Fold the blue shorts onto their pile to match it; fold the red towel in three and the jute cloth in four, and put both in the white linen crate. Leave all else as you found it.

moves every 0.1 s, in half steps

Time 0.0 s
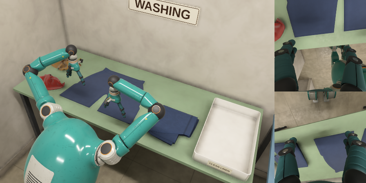C541 R472776524499600500420499560126t500425646i512574647m488574647e532732481 L399768589499600500581501441126t500575645i512426647m488426647e334739569

Rt500501500i500499500m500499500 Lt500499500i500501500m500501500
R493504502500504500500t500509500i500491500m500491500 L511504506500490500500t500491500i500509500m500509500
R482508505500512500500t500512500i500488500m500488500 L529512514501476498500t500488500i500512500m500512500
R475512506500518500500t500511500i500489500m500489500 L542518520501468498500t500489500i500511500m500511500e528498518
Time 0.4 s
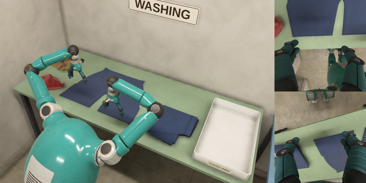C541 R470777525500600500423499564112t500435646i512564647m488564647e531732482 L403769591500600501587500451112t500566646i512436647m488436647e336738570

R473512506500520500500t500508499i500490499m500490499 L543518523501464498500t500491500i500511500m500511500
R473512506500520500500t500507500i500489500m500489500 L543518523501464498500t500493500i500511500m500511500
R473512504500520500500t500506500i500489500m500489500 L542518520501464498500t500494500i500511500m500511500
R473512504500518500500t500506500i500488500m500488500 L542518520501464498500t500494500i500511500m500511500
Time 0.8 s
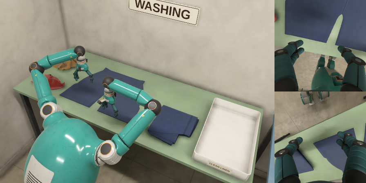C541 R464780526500600500434500575091t500443646i512551647m488551647e527731486 L412773596501600501597499477091t500557646i512448647m488448647e343737574

R473512506500518500500t500507500i500489500m500489500 L544518521501464498500t500494500i500511500m500511500
R475512506500520500500t500508500i500489500m500489500 L544518521501464498500t500493500i500511500m500511500
R475512506500520500500t500508500i500488500m500488500 L542518520501464498500t500492500i500511500m500511500
R473512506500518500500t500508500i500488500m500488500 L542518520501466498500t500491500i500512500m500512500
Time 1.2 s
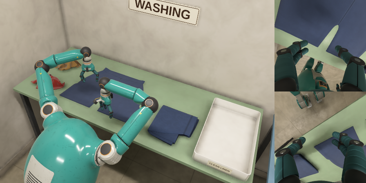C541 R458783527500600500446500584069t500452646i512538647m488538647e523730490 L422777600502600502600498504071t500549646i512461647m488461647e351736577

R473512506500518500500t500509500i500495500m500495500 L541518522501466498500t500491500i500510500m500510500
R475512506502518501500t500509500i500495500m500495500 L543518523501464498500t500491500i500505500m500505500
R473512506502518501500t500510500i500496500m500496500 L544516521501464498500t500491500i500504500m500504500
R473512504500520500500t500500499i500498500m500498500e479490512 L542518520503464499500i500501500m500501500
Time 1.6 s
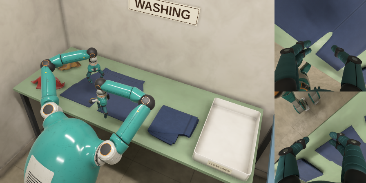C541 R452785529500600500458500591052t500462646i512532647m488532647e519729493 L431781605502600502595497530053t500538646i512468647m488468647e360735580

R473512504500520500500t500509498i500490498m500490498e477490511 L542518520503464499500t500492498i500509498m500509498
R473512506500518500500t500504500i500499500m500499500e479494512 L542518520501466498500t500496500i500501500m500501500
R475514506500518500500e479496514 L544518521501466498500t500491499i500506499m500506499
R475512506500520500500t500504500i500499500m500499500 L544516521501464498500t500498501i500497501m500497501
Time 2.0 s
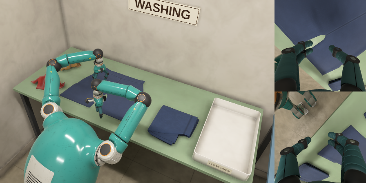C541 R447788530500600500470500595045t500466645i512529647m488529647e514727496 L439784609502600504585496552043t500532645i512472646m488472646e369735582

R473512506500518500500t500502500i500502500m500502500 L544516521501464498500
R473512506500518500500 L542518520501466498500t500502500
R473512506501520503500 L542520520501466498500i500498500m500498500
R473512506501520503500 L544518521501464498500
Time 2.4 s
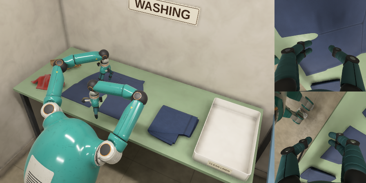C541 R440791531500600500486500599045t500468645i512530646m488530646e509727499 L450788615502600505566495575044t500532645i512470647m488470647e379736583

R475512506500518500500 L544518521501464498500e549500497
R473512506500518500500 L542518520503464499500
R473512504500518500500 L542516520503464499500
R473512504500518500500 L542518520501464498500
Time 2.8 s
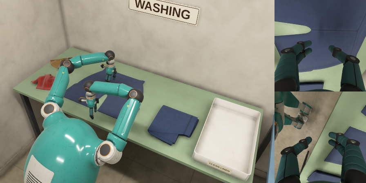C541 R435793532500600500498500600045t500468645i512530646m488530646e503726502 L458792619502600506546494589045t500532645i512469647m488469647e391737582

R473512506500520500500 L543518523501466498500
R473512506500520500500 L543518523501466498500
R475512506500518500500 L542518520501464498500
R482508505500514500500 L531512514503474499500
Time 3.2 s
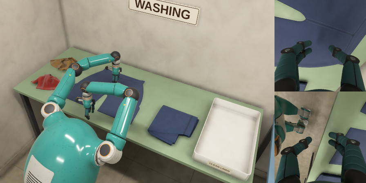C541 R429796533500600500514500599045t500468645i512530646m488530646e497726504 L468796624501600506518493598045t500532645i512469647m488469647e403741581

R491504501 L513506506
L502500501500498500500
hold
hold
hold
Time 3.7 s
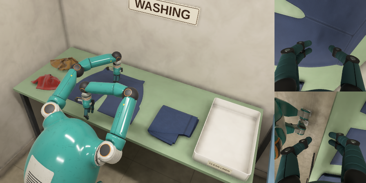C541 R428796533500600500516500599045t500468645i512530646m488530646e496726505 L469796624501600507516493599045t500532645i512469647m488469647e406742580

hold
B500503499
B500506498
B500509497
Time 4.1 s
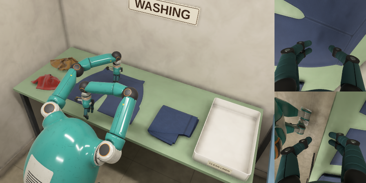C541 R427796534500600500516500599045t500468645i512530646m488530646e495726505 L468796625501600507516493598045t500532645i512469647m488469647e405742581

B500511496
B500514495
B500516495
B501519494
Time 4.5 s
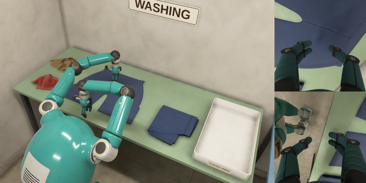C541 R424796537500600500517500599045t500468645i512530646m488530646e491726507 L466796627501600507517493598045t500532645i512469647m488469647e402742585

B501522493
B500524492
B500526491
B501528490
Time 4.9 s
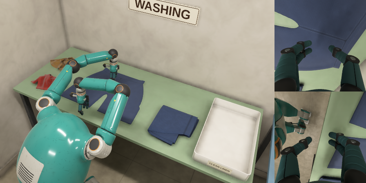C541 R417796544500600500520500598045t500468645i512530646m488530646e485726512 L462796633501600507520493598045t500532645i512469647m488469647e397742591

B501530490
B501531489
B501533489
L500500500 B500535488
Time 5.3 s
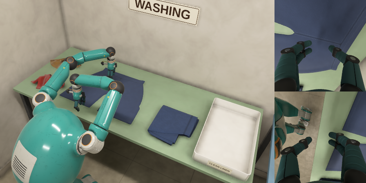C541 R410796551500600500523500597045t500468645i512530646m488530646e476726518 L458796639501600507523493597045t500532645i512469647m488469647e391742600

B500536488
B501537487
B501538487
B501538487
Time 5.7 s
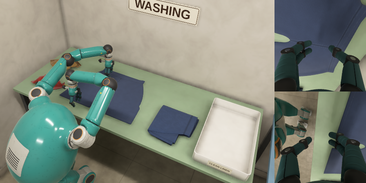C541 R400796563500600500527500596045t500468645i512530646m488530646e465726525 L451796648502600507527493596045t500532645i512469647m488469647e384742611

B501539487
B501540487
B501540487
B501539486
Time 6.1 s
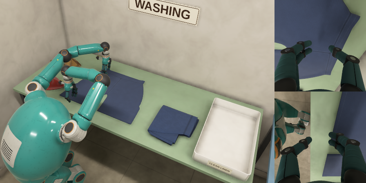C541 R390796574500600500531500595045t500468645i512530646m488530646e454726534 L445796658502600507531493595045t500532645i512469647m488469647e377742622

B501539486
B501539487
B501538487
B501537487
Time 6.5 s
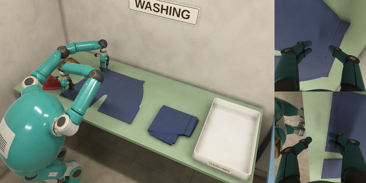C541 R382796585500600500535500594045t500468645i512530646m488530646e444726543 L440796666502600506535493593045t500532645i512469647m488469647e370742634

B501536488
B501535489
B500533489
B500532489
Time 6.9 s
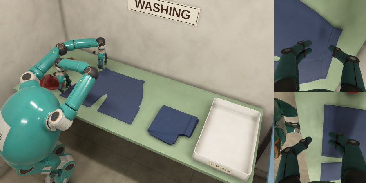C541 R375796596500600500538500592045t500468645i512530646m488530646e435726551 L436796675502600506538493592045t500532645i512469647m488469647e365742645

B501530489
B501528490
B501526491
B500524492
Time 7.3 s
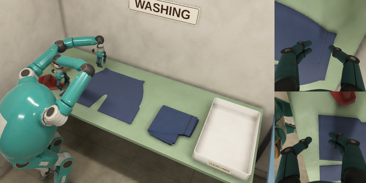C541 R370796604500600500541500591045t500468645i512530646m488530646e429726558 L433796681503600506541493591045t500532645i512469647m488469647e361742654

B500522493
B500520494
B500517494
B500514495
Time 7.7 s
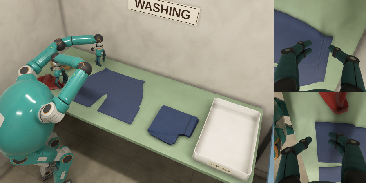C541 R366796610500600500543500590045t500468645i512530646m488530646e424726563 L430796686503600506543493590045t500532645i512469647m488469647e358742660

B501511496
B501509497
B500506498
B500503499
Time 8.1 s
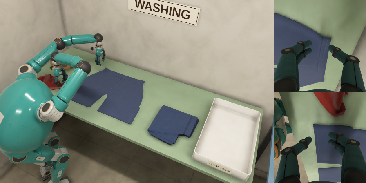C541 R365796612500600500543500590045t500468645i512530646m488530646e421726565 L430796688503600506543493590045t500532645i512469647m488469647e357742663

hold
hold
hold
hold
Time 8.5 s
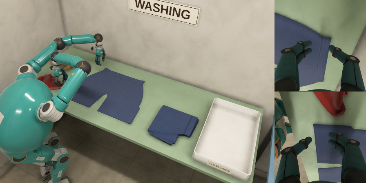C541 R365796612500600500543500590045t500468645i512530646m488530646e421726565 L430796688503600506543493590045t500532645i512469647m488469647e357742664

R503536505 L511536506497500501500
R505570510500502500500 L522570509495502503500
R504578512 L526582511494502504500
R503566509 L522568509495500503500
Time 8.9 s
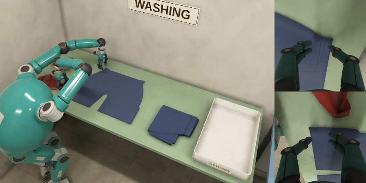C541 R365810614500600499544501590045t500468645i512530646m488530646e422732569 L434810689500600503544497590045t500532645i512469647m488469647e363751661

R503550505e500522513 L513552506496500501500
R501536503502502501500e498510508 L507538504496502501500
R499526502 L504528501
R500522500500500500500 L501522498
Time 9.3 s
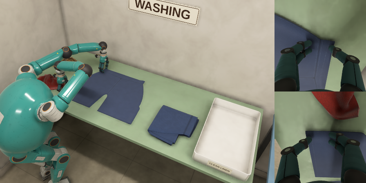C541 R365817615500600500545500589045t500468645i512530646m488530646e422736571 L436818690500600500545500589045t500532645i512469647m488469647e368758659

R500518500 L500516500
R500514500 L499512502
R500508500 L500510500
R500506500 L500512500
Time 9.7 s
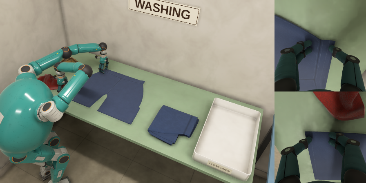C541 R365820615500600500545500590045t500468645i512530646m488531646e422738572 L436819690500600500545500589045t500532645i512469646m488469647e368759659

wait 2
Rt500503500i500497500m500496500 L500510500t500497500i500504500m500504500
Rt500512497i500491498m500491498 L500508500t500488497i500509498m500509498
Rt500524492i500481495m500481495 L499506502t500475492i500519495m500519495
Rt500532487i500474492m500474492 Lt500468486i500526491m500526491
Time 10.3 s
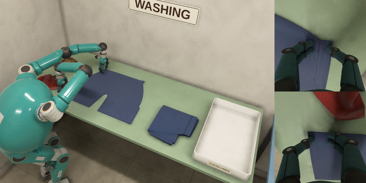C541 R365820615500600500545500590034t500475644i512526646m488527646e422738572 L436819690500600500545500589035t500526644i512473646m488473646e368759659

Rt500521492i500482495m500481495 Lt500478491i500520494m500520494
Rt500507499i500492499m500492499 Lt500493499i500510498m500510498
Rt500474510i500519506m500519506 L500500500t500503505i500502502m500501502
Lt500506506i500499503m500498503
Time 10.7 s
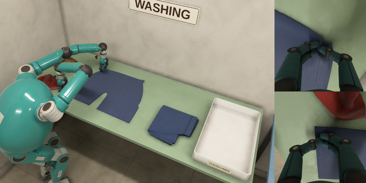C541 R365820615500600500544500590000t500494639i512510642m488510642e422738572 L436820690500600500545500589000t500506638i512489643m488490642e368759659

Lt500507505
Rt500491502i500510502m500509502 Li500498502m500498502
Ri500507502m500506502 Lt500504503
Ri500506501m500505501 Lt500504502i500498501m500498501
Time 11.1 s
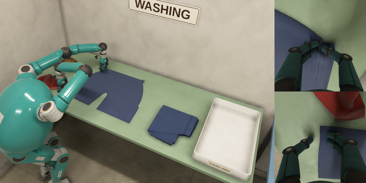C541 R365820615500600500545500590036t500472645i512526646m488526646e422738572 L436819690500600500545500589006t500512643i512488645m488488645e368759659

Ri500505501m500505501 Li500498501m500498501
Ri500505501
Li500498501
Rt500497500i500506501m500506501 Li500499501m500500501
R503496505t500494500i500510500m500510500 Lt500493497i500506498m500507498
R504486508i500510500m500510500 Lt500482492i500515494m500515494
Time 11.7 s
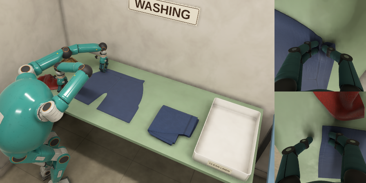C541 R365820615500600500544500590042t500471645i512530647m488529647e422738572 L436819690500600500545500589008t500513643i512487645m488487645e368759659

R503484516m500506500 Lt500473484i500522489m500522489
R503490524i500499500m500499500 Lt500477487
R505498535i500496500m500496500 Li500519491m500518491
R508500545 Lm500518491
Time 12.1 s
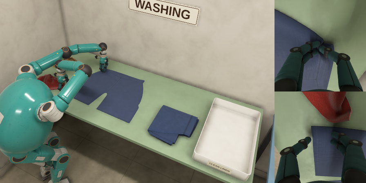C541 R366817620500600500545500589052t500466645i512536647m488535647e421738573 L436819690500600500545500589000t500505641i512492644m488493643e368759659

R509500543
R508500532
R506502521 Lm500519491
R504502512
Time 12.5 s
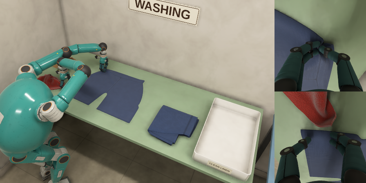C541 R368817627500600500545500590050t500466645i512534647m488533647e419741575 L436819690500600500545500589000t500505641i512492644m488493644e368759659

R504504506
R501508503 Lt500479487i500520490
R499510502
R500510500
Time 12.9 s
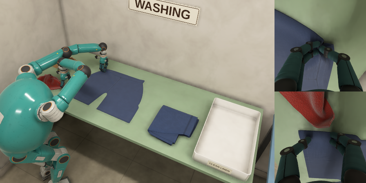C541 R368819628500600500545500590050t500466645i512534647m488533647e418742576 L436819690500600500545500589000t500505641i512492644m488493644e368759659

R502508501
Lm500519490
hold
hold
R500504500
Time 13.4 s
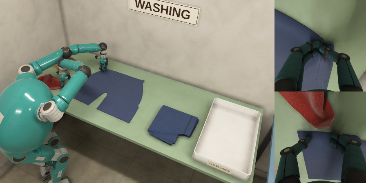C541 R368820628500600500545500590050t500466645i512534647m488533647e419743576 L436819690500600500545500589000t500505641i512492644m488493644e368759659

R500508500
hold
hold
Rt500504500i500496500m500496500
Rt500505500i500495500m500495500
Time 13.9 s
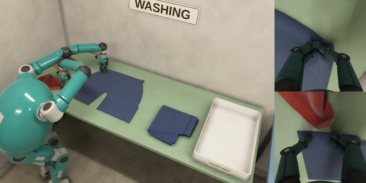C541 R368820628500600500545499590047t500468645i512532647m488532646e419743576 L436819690500600500545500589000t500505641i512492644m488493644e368759659

hold
Rt500505500i500495500m500495500
Rt500505500i500495500m500495500
Rt500505500i500495500
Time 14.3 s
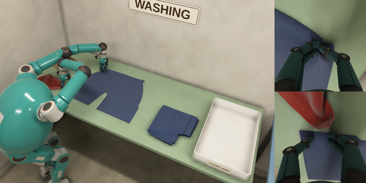C541 R368820628500600501545499590039t500473645i512528647m488529646e419743576 L436819690500600500545500589000t500505641i512492644m488493644e368759659

Rt500505500i500495500m500495500
Rt500505500i500495500
Rt500505500i500495500m500496500
Rt500505500i500495500m500495500
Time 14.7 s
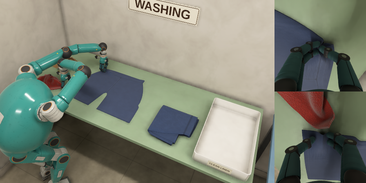C541 R368820628500600501545499590029t500479645i512524647m488525646e419743576 L436819690500600500545500589000t500505641i512492644m488493644e368759659

Rt500505500i500495500
Rt500505500i500495500m500495500
Rt500505500i500494500m500495500
Rt500505500i500494500
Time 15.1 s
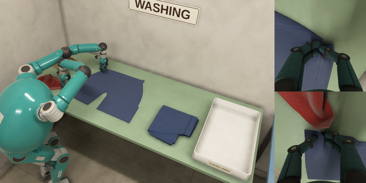C541 R368820628500600501545499589021t500483645i512520647m488522647e419743576 L436819690500600500545500589000t500505641i512492644m488493644e367759659

Rt500505500i500494500m500495500
Rt500505500i500494500m500495500
Rt500505500i500494499m500495500
Rt500505500i500493499m500495500
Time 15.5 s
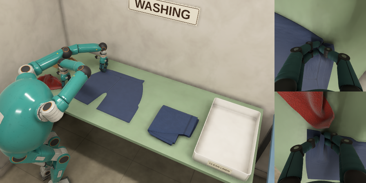C541 R369820628500600501545499589012t500489646i512516647m488519647e419743576 L435819690500600500545500589000t500505641i512492644m488493644e367759659

Rt500505500i500493499m500494500
Rt500505500
Rt500506500i500494500m500494500
Rt500506499i500493499m500497499
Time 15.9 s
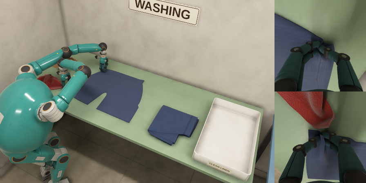C541 R369820628500600501545499589005t500493646i512513647m488516647e419743576 L435819690500600500545500589000t500505641i512492644m488493644e367759659

Rt500503499i500497499
Rt500507497i500494498m500494498
Rt500509496i500491497m500492498
Rt500509496
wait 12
R506480494501500504500t500512494i500489496m500489496e511484487 L502494501502500501500t500482490i500517492m500516492
R514454490502500507500t500518490i500484493m500484494 L503484499503500503500t500484491i500515493m500514493
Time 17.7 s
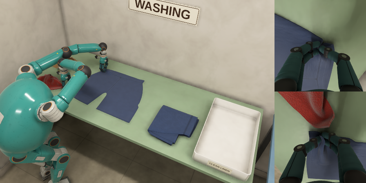C541 R369818628499600501545500589000t500496646i512512647m488515647e419741575 L435819690500600500545500589000t500505641i512492644m488493644e368759659

R519438487504500508500t500519489i500483492m500483493 L503476497505500504500t500486493i500514494m500513494
R521438486504500508500 L502474494505500504500t500487493i500513494m500512494
R522440484502500507500 L501476496505500504500t500488494i500512495m500512495
R524444485501500509500i500484493 L503480497506500502500m500511495
